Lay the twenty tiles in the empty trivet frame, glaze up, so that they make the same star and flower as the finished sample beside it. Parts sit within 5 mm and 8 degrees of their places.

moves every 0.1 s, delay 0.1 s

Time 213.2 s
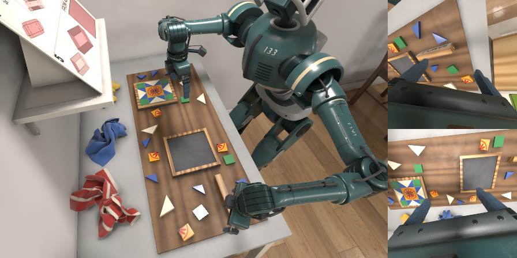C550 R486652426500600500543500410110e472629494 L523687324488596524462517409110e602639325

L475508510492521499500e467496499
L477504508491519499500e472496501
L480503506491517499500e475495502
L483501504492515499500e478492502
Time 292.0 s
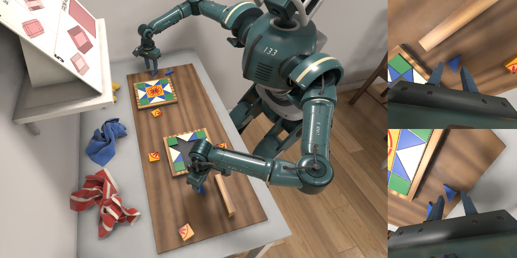C550 R440705527501600499411501545040e502634567 L504705353501600501449501414041e574641328

hold
L500506501
L500512501500500501500
L500513501e500500500
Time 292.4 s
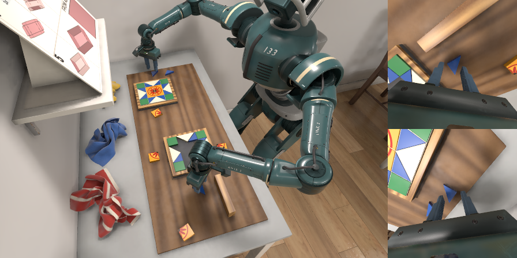C550 R439705527501600499411501545040e502634567 L504708354500600501449501414041e574642328

L500508500e499498500
L499503500e498502501
L500502500e498502501
hold
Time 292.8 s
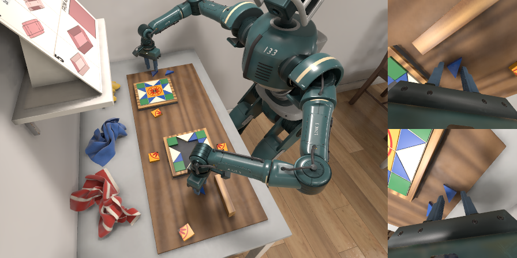C550 R440705527501600499411501545040e502634567 L504710354500600501449501414041e574642329

L500499500500500500480
hold
L500500500
hold
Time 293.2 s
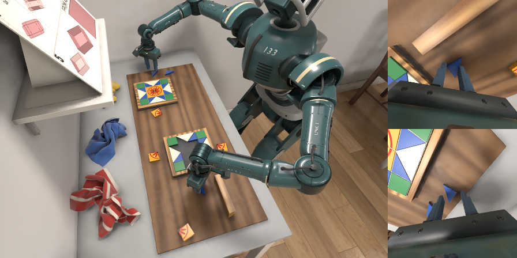C550 R440705527501600499411501545040e502634567 L504710354500600501449501414027e574642329

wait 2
L500494500500500500490
L499487501500499500500
L497484505500490500500
L495487511500480500500
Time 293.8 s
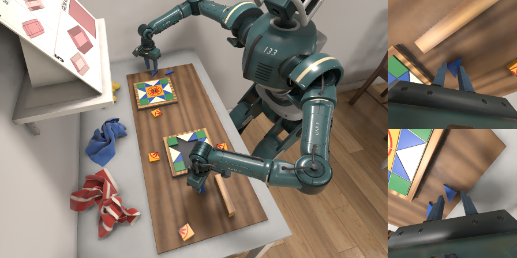C550 R440705527501600499411501545040e501634567 L504706354500600501452501412027e574640328

L492491516500472500500
L490494519500466500500
L490496521500464500500
L490498521500464500500
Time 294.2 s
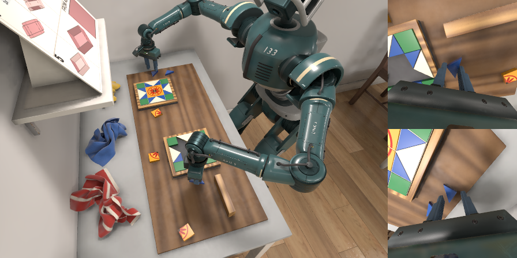C550 R440705527501600499411501545040e501634567 L500703362500600501495501400027e568641331

L490499521500464500500e483501508
L490500521500464500500
L489499521500464501500
L489499521500464501500
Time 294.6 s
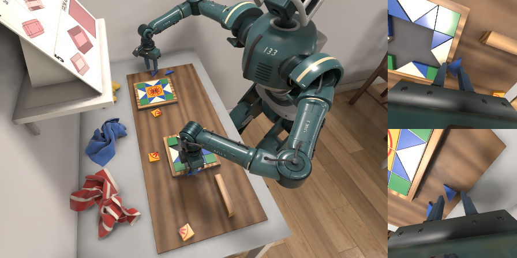C550 R440705527501600499411501545040e501634567 L496702371500600500548500412027e560643335

L490500519501467500500
L492500517501472500500
L494500512500479500500
L496500508500486500500
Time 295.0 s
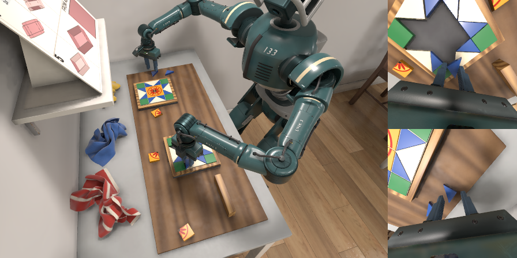C550 R439705527501600499411501545040e502634567 L491702379500600501582500443027e555645338

Le497496501
L500500500500498500500
hold
L500500500
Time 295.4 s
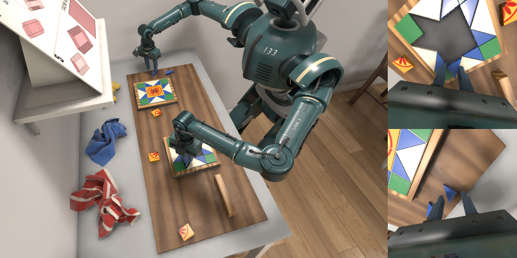C550 R440705527501600499411501545040e502634567 L491702380500600501587500451027e554644339

R500501500
R501507500 L500501500
R502513499500500501500 L500503499
R502513499 L500506499
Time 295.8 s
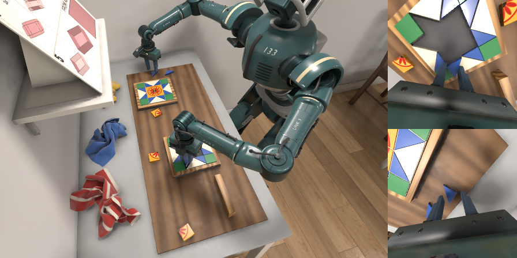C550 R440708527500600499411501545040e501634567 L491703380500600501587500451027e554644339

R501509500500500500480 L500507499
R500504500 L500506499
L499504498
R500501500 L499503498499501500500
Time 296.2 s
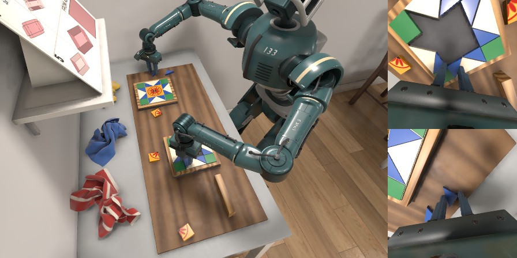C550 R440710527500600499411501545027e501635566 L491705379500600501587500451027e554645339

hold
L500501500500500500500
R500501500500500500490 L500500500
hold
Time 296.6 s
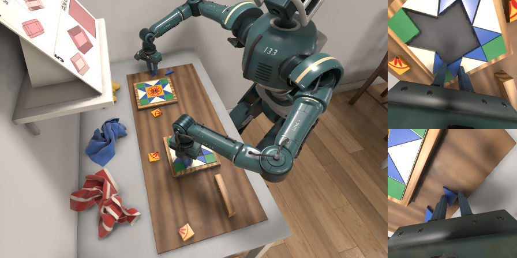C550 R440710527500600499411501545027e501635566 L491706379500600500587500451027e554646339

hold
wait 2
L500500500500500500514
L500500500500500500505
hold
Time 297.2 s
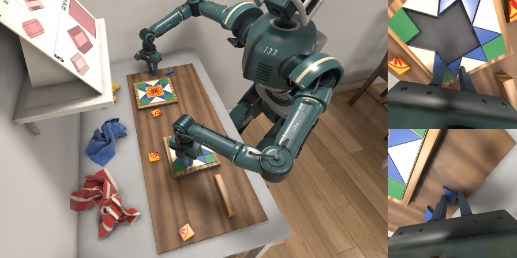C550 R440710527500600499411501545027e501635566 L491706379500600500587500451040e554646339

hold
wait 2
R500497500 L500496500
R500490500 L500490500
R502480494500497500500 L500487493500505500521
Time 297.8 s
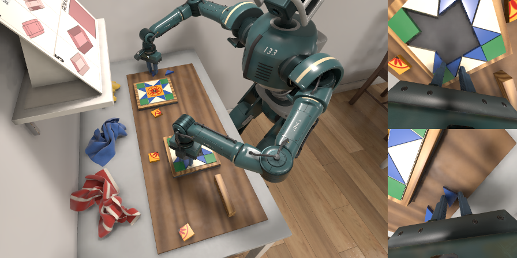C550 R440709527500600499411501545027e502634567 L491704379500600500587500451032e554645339

R505472484500493500500 L500490480500514500500
R509475471500489500500e496495498 L500494469500523500500
R513485459500485500500e489496492 L500497464500530500500
R516494453500483500500e486502488 L500499462500534500500
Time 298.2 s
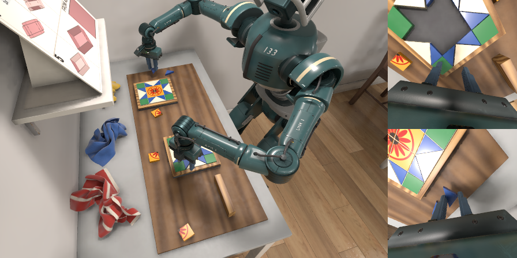C550 R443699517500600499406500533027e500632565 L491701369500600500571500430053e559642335

R516499451500483500500e483505485 L500500462500535500500
R517501451500483499500 L500500462500535500500
R516500451500483500500 L500500462500535500500
R517500451500483500500 L500500462499535500500
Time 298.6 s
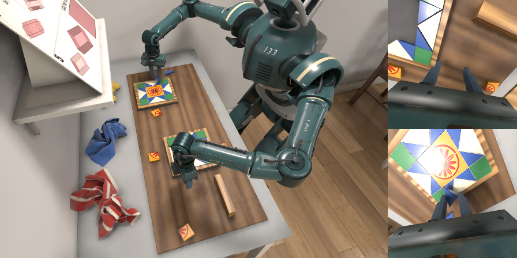C550 R451698496500600500400500507027e491635557 L491700352500600501526501403053e564640332

R517500451500483500500 L500500461499535500500
R516500450499483500500 L500499461500535500500
R516500450499483500500 L500499462500535500500
R517500451500483500500e479502463 L500500462500535500500
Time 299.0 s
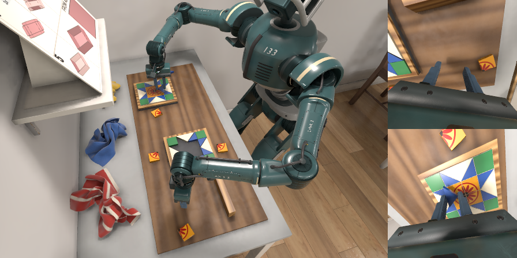C550 R458698477500600499401500484027e484638548 L491700337500600501480501402053e566639331

R517500451500483500500 L500501462500535500500
R516500451500484500500 L500504464499533500500e495497502
R516500451500484500500 L499507468499530500500e492497503
R517500451499483500500 L499509476499524500500
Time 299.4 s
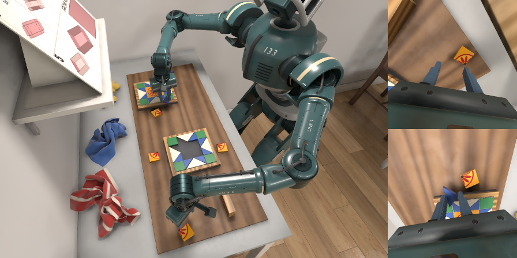C550 R467698453500600500410500456027e474639525 L491701319500600501430501429053e564638332

R517500451499483500500 L500510487500517500500
R517499451500483500500 L501508495500510500500
R517500451500483500500
R517500451499483500500
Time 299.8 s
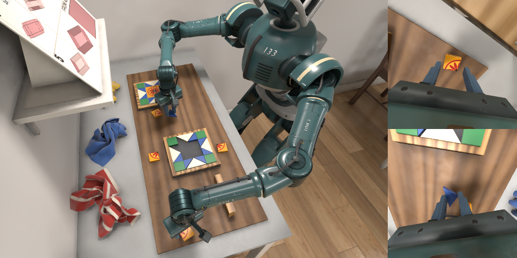C550 R475698431500600500425500434027e472641504 L491705314500600501416501446053e562640333

R516500452499483500500
R516502454500484500500
R515504457500486500500
R511506467499489500500
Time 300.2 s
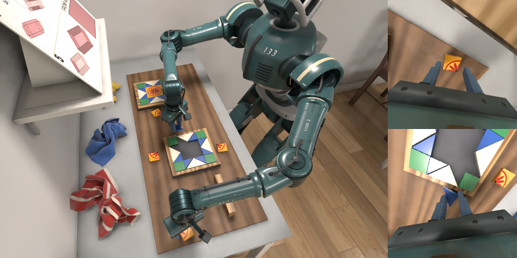C550 R482699410501600500444501417027e476641483 L491705314500600501416501446053e562640333

R507508480499492500500
R503507491499495500500
R501504497
R500501500
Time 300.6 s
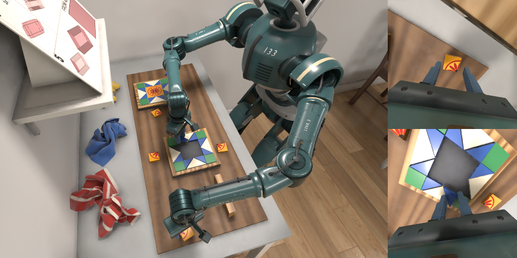C550 R485702402501600499453500412027e477643478 L491705314500600501416501446053e562640333

hold
hold
R500501501 L500507500
R499503501501501500500 L501513500
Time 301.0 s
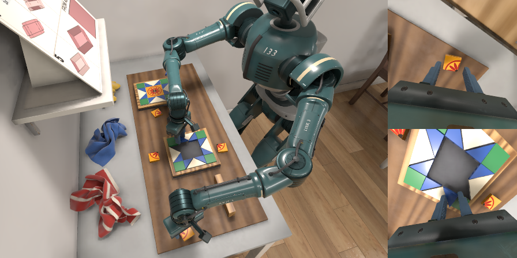C550 R485702402501600499453500412027e477643478 L491706314500600501416501446053e562640333

R499506500 L501513500
R500507500 L501508500500499500480
R500506502 L500504500
R499504503
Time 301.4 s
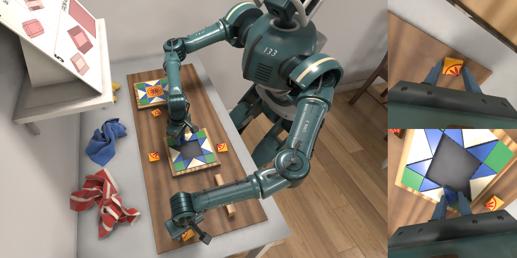C550 R485705403501600500452500412027e478644478 L491710314500600501416501445041e562642333

R499502502
R499502501
hold
hold
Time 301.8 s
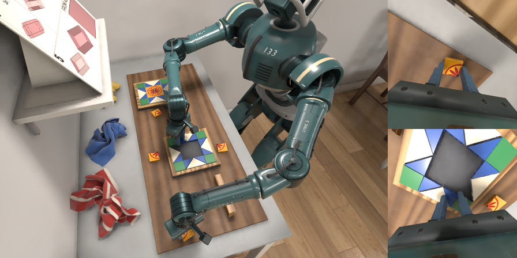C550 R484706403501600500452500412027e478644478 L491710314500600501416501445040e562642333

L500500500499500500490
hold
L500500500500500500500
hold
